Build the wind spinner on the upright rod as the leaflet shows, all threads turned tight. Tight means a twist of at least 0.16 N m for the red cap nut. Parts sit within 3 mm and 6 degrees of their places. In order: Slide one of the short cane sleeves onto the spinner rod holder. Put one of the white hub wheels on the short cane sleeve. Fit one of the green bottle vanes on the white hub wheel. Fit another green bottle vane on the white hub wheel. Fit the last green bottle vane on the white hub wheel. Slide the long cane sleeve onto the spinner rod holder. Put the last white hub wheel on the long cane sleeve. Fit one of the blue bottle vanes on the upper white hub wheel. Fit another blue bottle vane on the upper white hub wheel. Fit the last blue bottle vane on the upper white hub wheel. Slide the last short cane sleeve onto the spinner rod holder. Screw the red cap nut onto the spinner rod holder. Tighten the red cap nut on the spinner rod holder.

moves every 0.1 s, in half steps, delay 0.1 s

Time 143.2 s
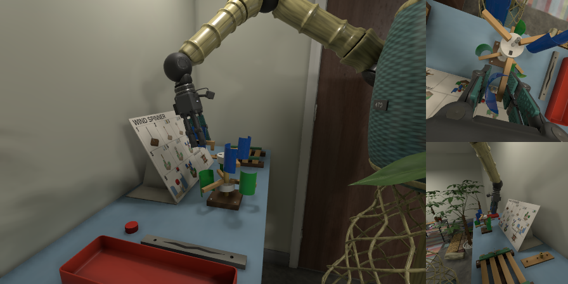C514 R488534411530595492473501404034e548407472

R512500494500500502500
R524500489
R528498487498500504500
R526498489
R516504495
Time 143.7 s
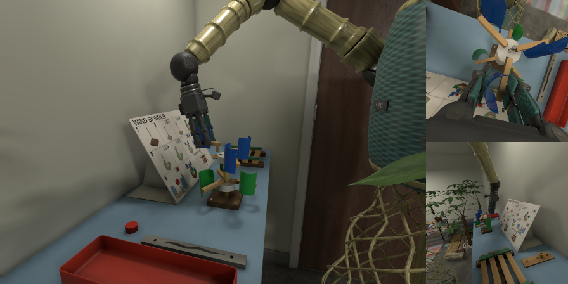C514 R493534409528596491473499404034e550404472

R504510496
R500510498
R500506498
R502504500
R502504500
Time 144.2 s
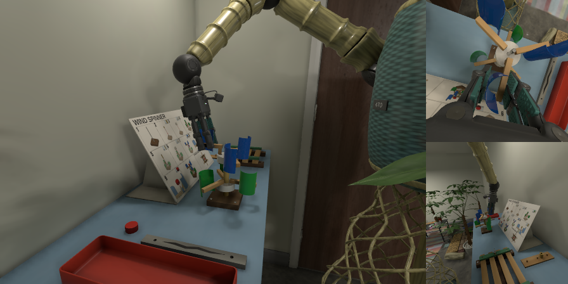C514 R494536409528596491473499404034e550404471

R502504498
R502504498
R502506500
R500508500
R498512500
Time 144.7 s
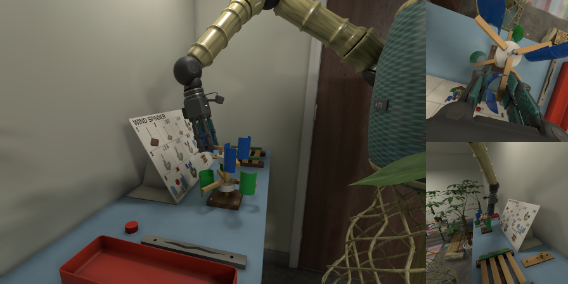C514 R494537409528596491473499404034e550405471

R498514500
R500512500e494510504
R502508500e496508504
Re498504500
hold
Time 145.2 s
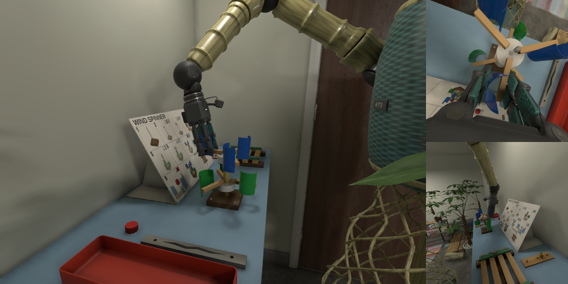C514 R494540409528596491473499404034e548407471

R500500498
hold
hold
R500500500500500500524
hold
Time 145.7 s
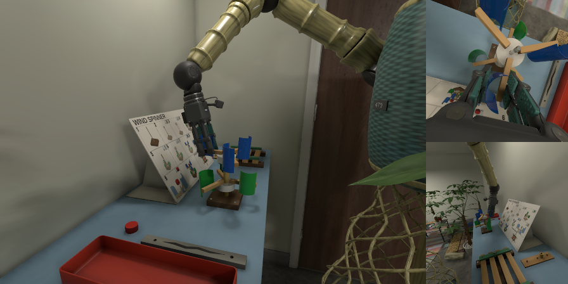C514 R494541409528596491473499404034e548407471

hold
hold
hold
hold
R498498492
R496498486
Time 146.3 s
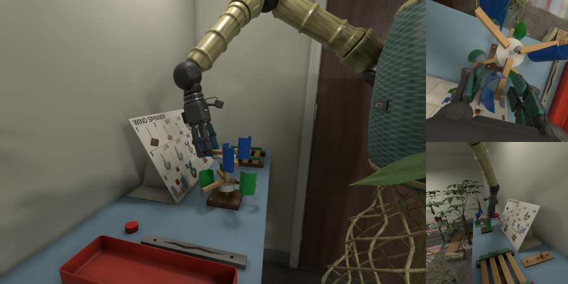C514 R494541409528596491473499404058e548407471

R496500488
R498500494
R500500496
hold
R500500496
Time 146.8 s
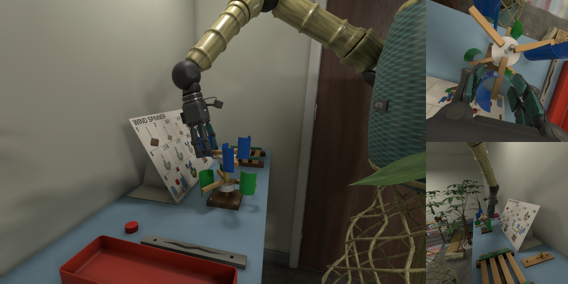C514 R493541406528596491473499404058e548407469

hold
R498498498
R500498502
R504500510
R505500516
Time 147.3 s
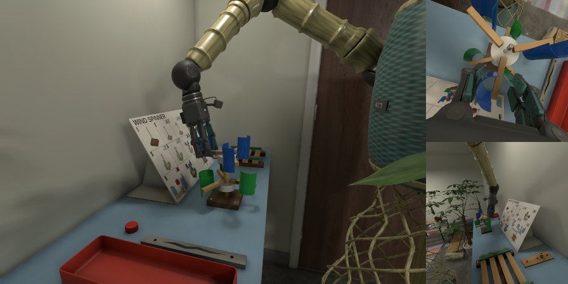C514 R493541406528596491473499404058e548407469

R504500512
hold
hold
hold
hold
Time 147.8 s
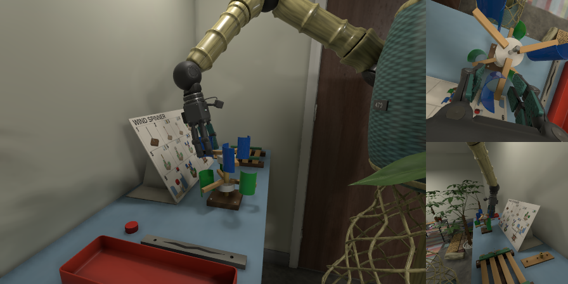C514 R494541408528596491473499404058e548407470

hold
R496486500
R492470502
R486450504e514482510
R484436509e520478515
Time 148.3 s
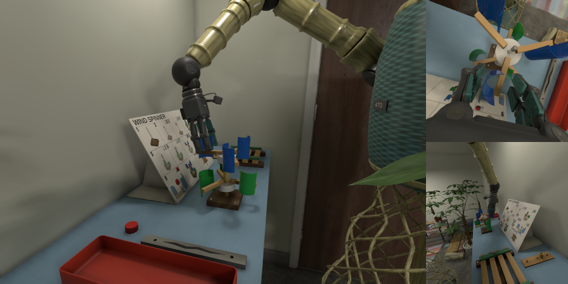C514 R493536408528596491473499404058e549405471

R487430534e529470527
R496438560502502500500e537470543
R505458588502508502500e544472560
R512482610502514504500e548478572
R518500619502520504500
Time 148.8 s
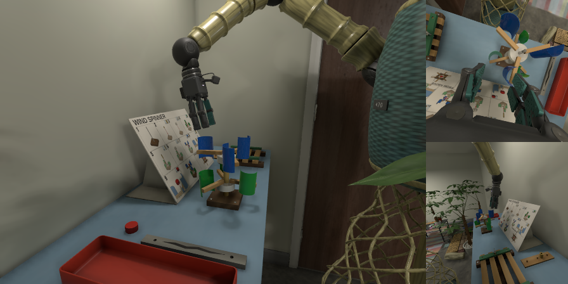C514 R492522424526596491469499405058e558398480

R520512617502524506500
R520520613504528506500e548488562
R520522615506530506500e546490558
R522526617506530506500e544490552
R522528615506530506500e542490545
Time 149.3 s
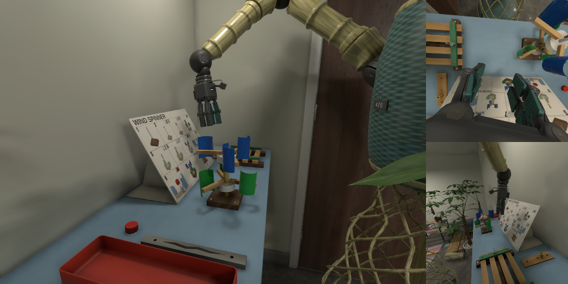C514 R497526456518598488446499416058e571394499

R520528613506530506500e539494539
R520530613508532506500e535496535
R518532613508532506500e529500533
R514536615508530506500e521504529
R508540612508530504500e513510524
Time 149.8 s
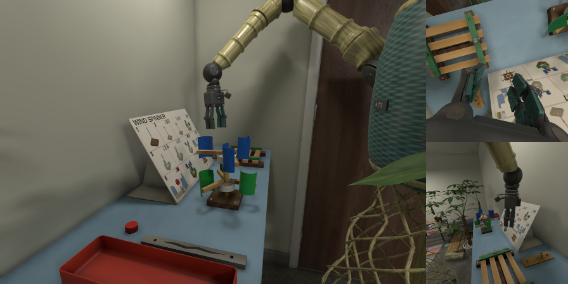C514 R503535487509599489424499435058e581393511

R500542608508530504500e501516520
R486550604510532504500e486526514
R471560593510532504504
R448568568510530504500
R429568540508526504500
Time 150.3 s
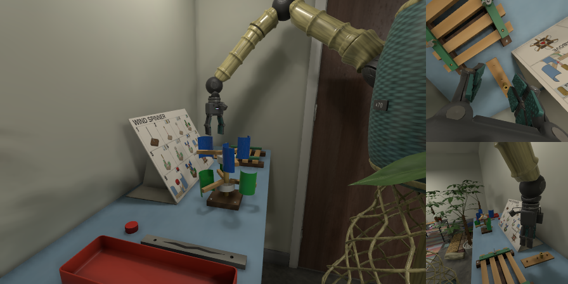C514 R500549515502600495408500460061e580401517

R429560518508522502500
R440548508506518502500
R454534502504512502500
R470522501502506502500e474526491
R484510497502502502500e490512498
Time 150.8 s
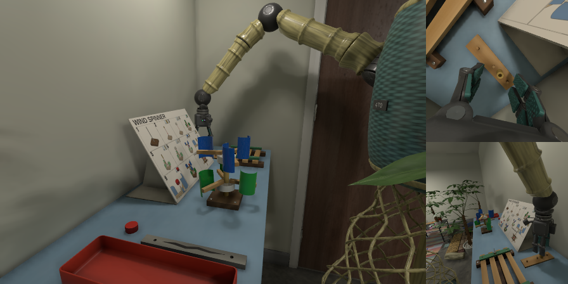C514 R484563520501600499403501477062e564414511

R494504498
hold
hold
R500498498
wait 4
R500498498
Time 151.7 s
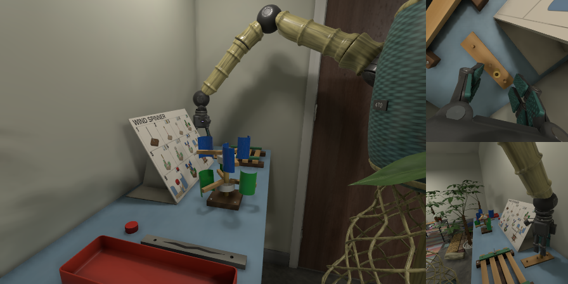C514 R483564520500600500403500477062e562416511

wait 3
R502516500500500500470
R502532502
R500536500
R500530500
R500522498
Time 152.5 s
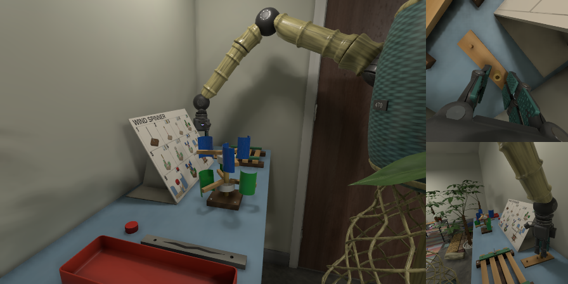C514 R483569520500600500403500477032e560419511

R502518498
hold
R500502500
R500498500500500500468
hold
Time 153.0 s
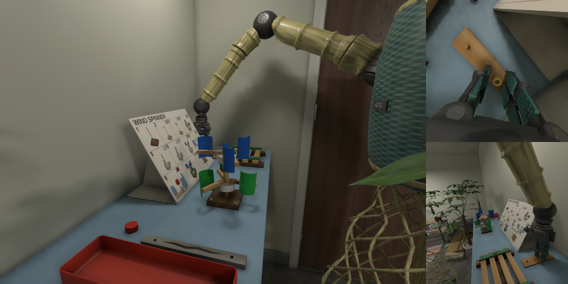C514 R483573520500600500403500477032e558422511

R500500498
hold
hold
hold
R500484500
R504468498
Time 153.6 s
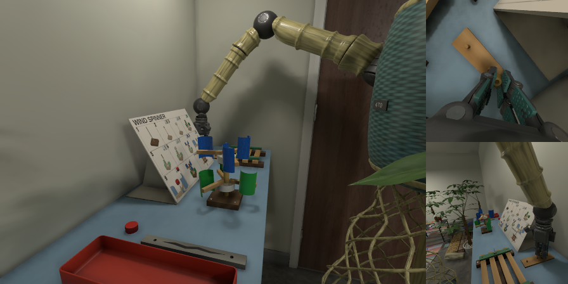C514 R483573520500600500403500477013e558422511

R518448489500498500500e528454499
R537434473500496500500e538436495
R552424452500488500500e547422486
R556422432500476500500e549418478
R549426414502462498500e543426473
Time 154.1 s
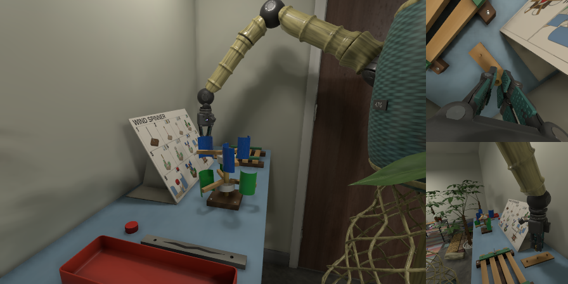C514 R490559515499600500404499473013e566408509

R536432397502448498500
R526442389500438498500
R520446385500432498500e527466485
R516448384500428498500e520474491
R514450384500428498500e514478490
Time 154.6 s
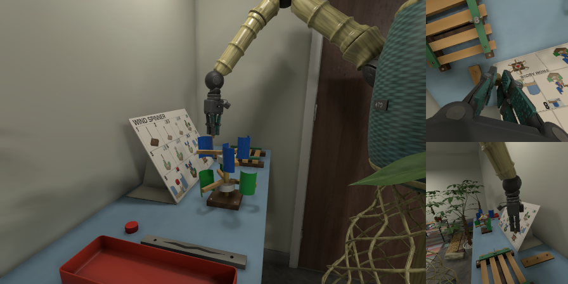C514 R499541488499600501429500430013e576391502

R512452380500428498500e510484488
R512456378500426500500e504490486
R514460378500428500500e498494486
R512462376500428500500e488498486
R510470376500428498500e481506481
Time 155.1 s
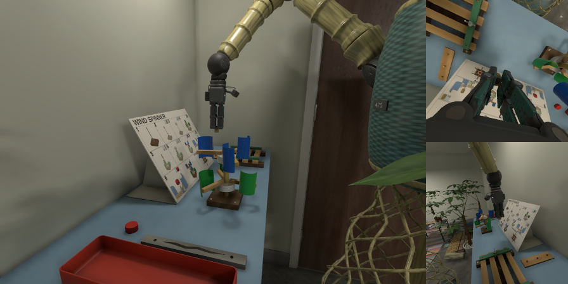C514 R503528456499600501489501401013e578386497

R510476374500428498500e473510477
R510482374498428500500
R508484372498428500500
R508490374500430500500e455522460
R506494380500434500500e455526460
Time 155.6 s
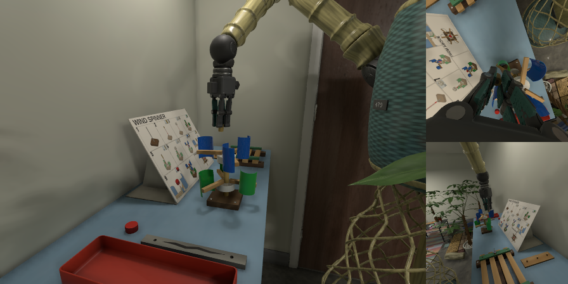C514 R506522422500600501555501416013e571388488

R508498394498442500500e459524463
R507498414498454500500e467520467
R504496438498470500500e477514475
R501498460498482500500e485510483
R503500480e492506492
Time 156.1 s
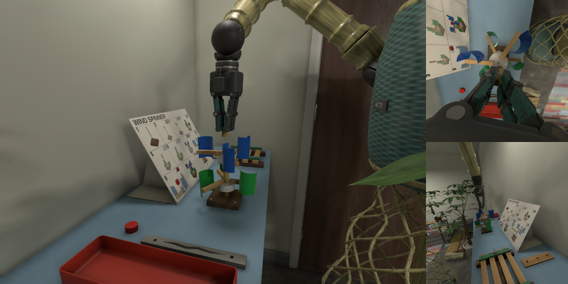C514 R507520397500600500588500452013e561393478

R502500496500498500500e498502498
hold
R500500500
hold
hold
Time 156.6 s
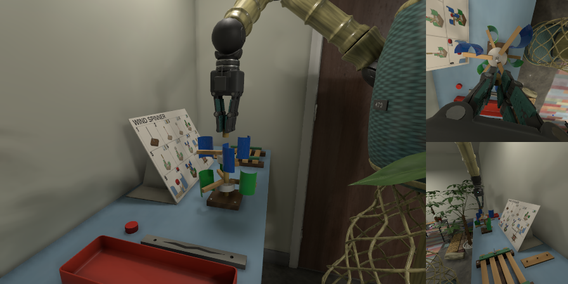C514 R507520394500600500589500455013e560394477

hold
hold
hold
R503500516
R507500532
R509506536
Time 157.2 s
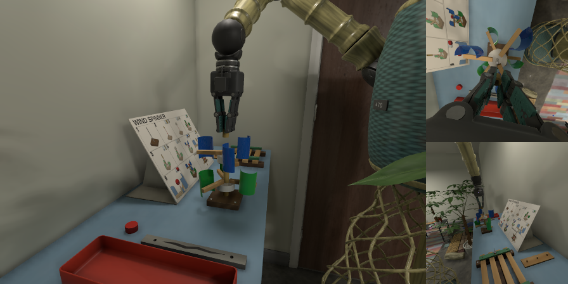C514 R508521396500600500589500455013e560394478

R507514530
R501520516
R500522504
R502516500e492508500
R502508500e494506502
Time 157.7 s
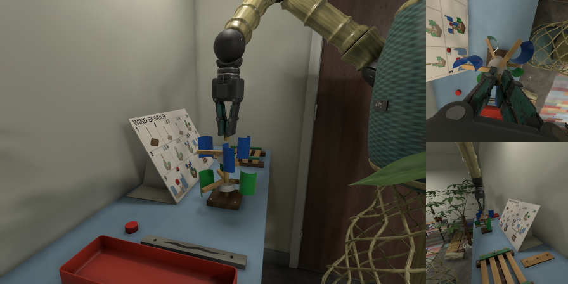C514 R509525402500600500589500455013e561395482

R500506500e496504500
R500508500e496504498
R500510498
R500508498
R500506500
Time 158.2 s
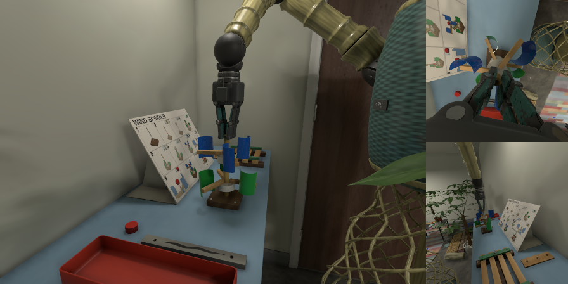C514 R509527402500600500589500455013e560396482

hold
hold
hold
R500512500
R500524500
R502520500
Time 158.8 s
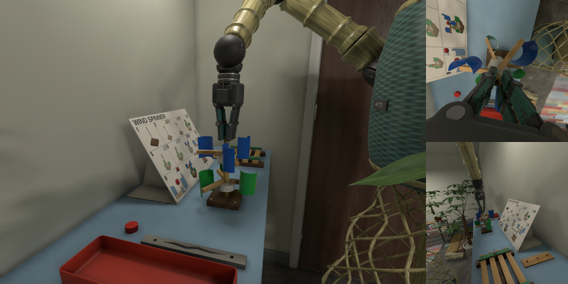C514 R509529402500600500589500455013e559396481

hold
R502500500
hold
R502500500
R502510500
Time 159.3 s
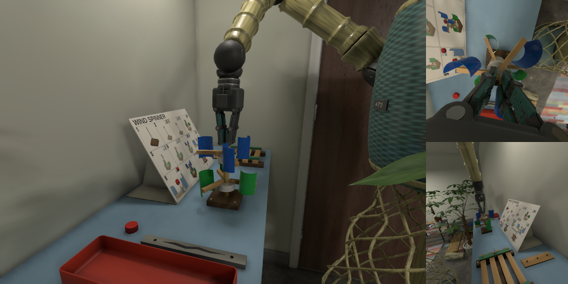C514 R509531402500600500589500455013e558397480

R502522500
R502524500
R502518500
R502508500
hold
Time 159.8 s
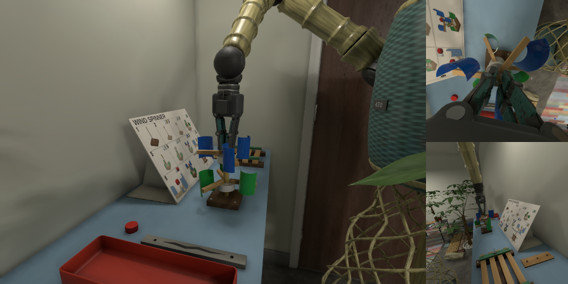C514 R509536402500600500589500455013e556399479

R502502500
hold
R502500500500500500519
Re500506506
R502498500
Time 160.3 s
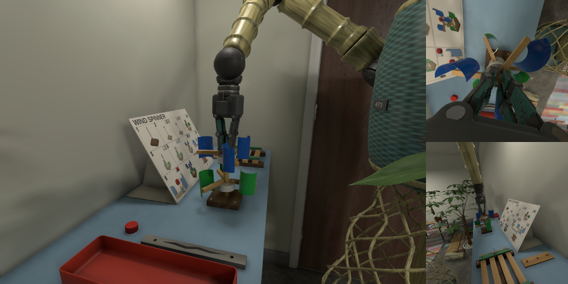C514 R509536402500600500589500455018e556399478

hold
hold
hold
hold
hold
R500484500
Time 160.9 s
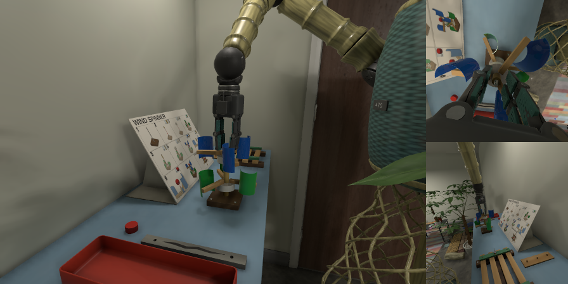C514 R509536402500600500589500455032e556399479

R500468498
R496448498
R484438493500498500500
R453446480500490500500e496506502
R419464465502480500500e468532487
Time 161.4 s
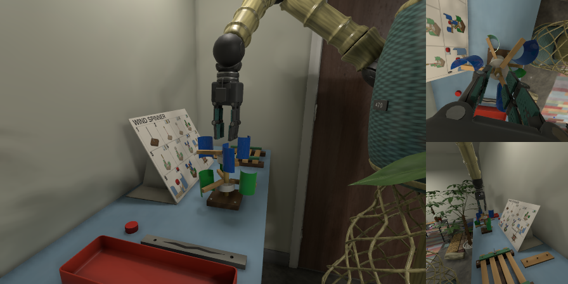C514 R507526401500600500590500456032e560396481

R406504455502466500500
R404540447500452500500
R412564445500442500500
R416572447500438502500e429598456
R420576449500438504500e435600456
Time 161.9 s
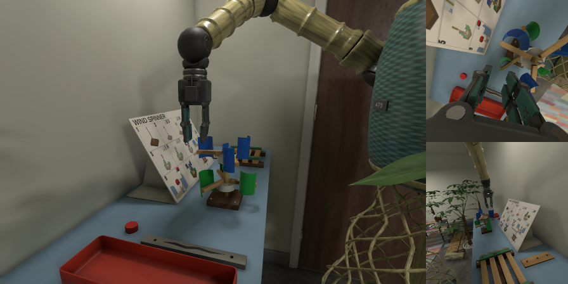C514 R484528389501600500600499491032e546412473

R422580449500438504534e442602452
R424582447500438504500e448604446
R424582449500438504500e454606442
R426580451500438504500e462602441
R430578454502438504500e468602437
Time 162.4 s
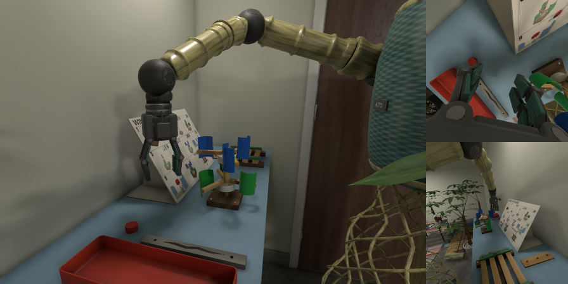C514 R462549376501600500588499547066e531440460

R439566458502442504500
R451556466500450504500
R465540477500464504500
R476526485500478502500
R488512492500490502500
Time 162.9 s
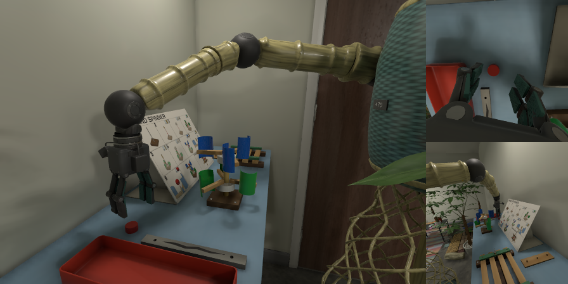C514 R447566366501600500556499583066e525462445

hold
hold
hold
hold
hold
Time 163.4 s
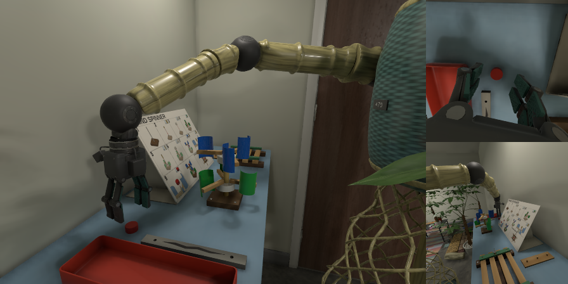C514 R446567365500600500553500585066e525464443

hold
R502518498500500500477
R502536496
R502542498
R500536500e498528498
R500526500
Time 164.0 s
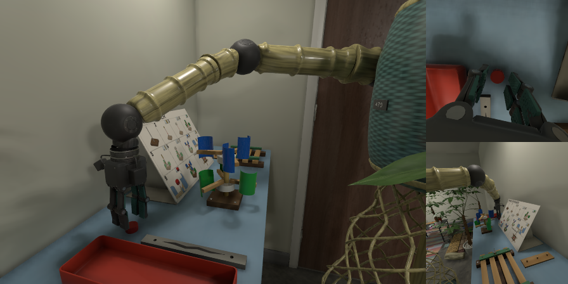C514 R446573365500600500553500585043e524468442

R502520500
R500510500
hold
hold
R500498500500500500460
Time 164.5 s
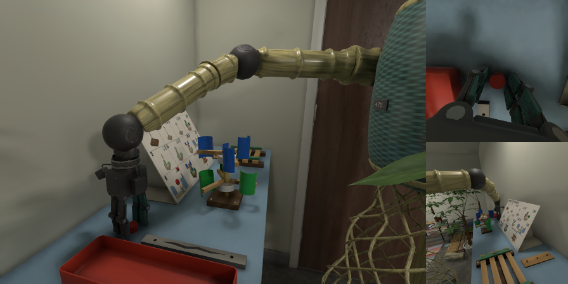C514 R446578365500600500553500585043e524471441

R500500500500500500460
R500500500500500500460
hold
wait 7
R500500502
hold
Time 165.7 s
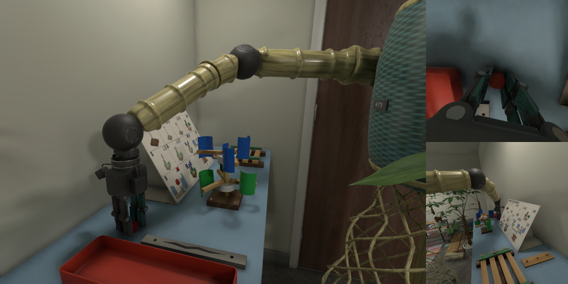C514 R446578365500600500553500585028e524471441

hold
hold
R502486500
R504470502
R518452513500496500500
R535440523500488500500e506446552
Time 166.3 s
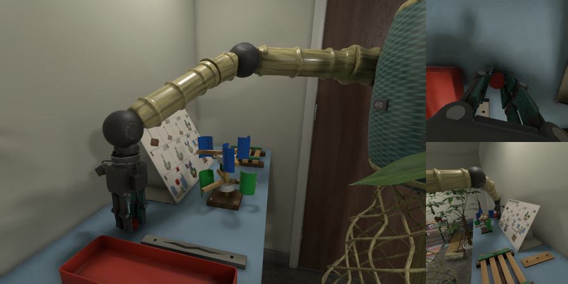C514 R446575365500600500553500585028e524469442

R551424536500470500500e511434574
R561414544500450500500e517428585
R566410546500436498500e523430587
R570414546502430498500e527440587
R574416547502426498500
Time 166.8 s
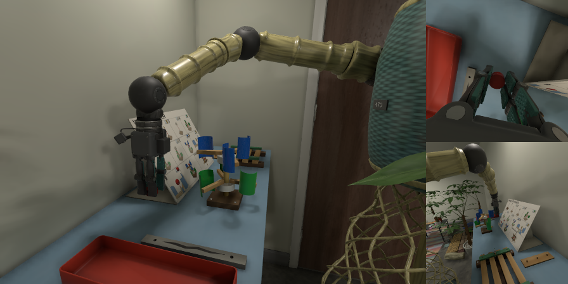C514 R460555375499600500521501598028e528450462

R578420547502424498500
R585424545502424498500e537456583
R589428543502426498500e541462585
R591434543502430498500e543464580
R595438545502436498500e545466578
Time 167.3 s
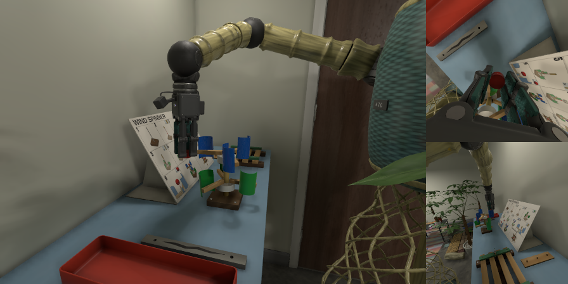C514 R482534387499600500453500588028e538436485

R594450547502456498500e547470576
R590462549500476498500e548474572
R576484549500490498500e544484564
R560502546e534494551
R541510537e525502539
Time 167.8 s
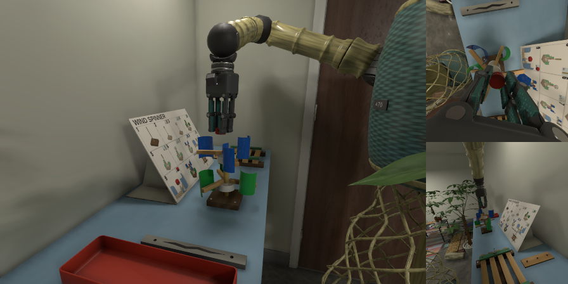C514 R506522400499600500425500567028e551428505

R527510525
R514506512
hold
R500500498
hold
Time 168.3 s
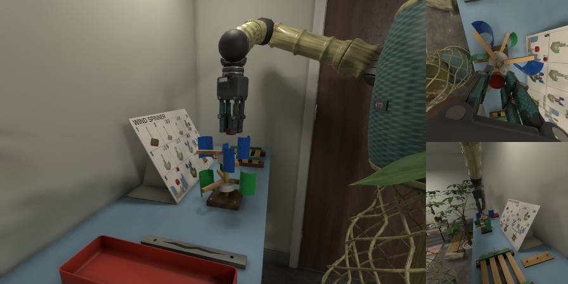C514 R512524406500600500425500567028e555428511

hold
hold
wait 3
R492500492
R487500482
R485506477
